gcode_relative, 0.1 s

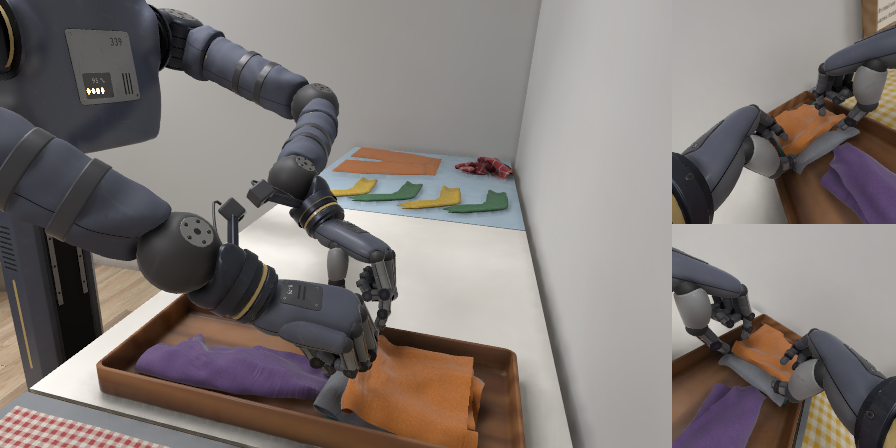R 658 -192 72, 16 34 -93, 90 33 28, 14, tips 15 26 124, 15 67 125, 7 43 74, -10 40 66, -21 39 60. L 642 -96 72, 28 -30 -91, -95 4 -30, 13, tips 15 -27 124, 16 -67 126, 7 -43 75, -10 -40 66, -22 -39 59. Base. Camera 832 -617 401, -39 86 -34, 90 43 4

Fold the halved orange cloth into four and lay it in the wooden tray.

T1 G91 G1 X-1.6 Y-2.1 Z6.4 A0.0 B0.2 C-0.3 S14.2
T2 G91 G1 X-2.0 Y1.5 Z6.6 A0.0 B0.1 C0.2 S14.3
T2 M100 (thumb) -0.1 1.0 -0.1
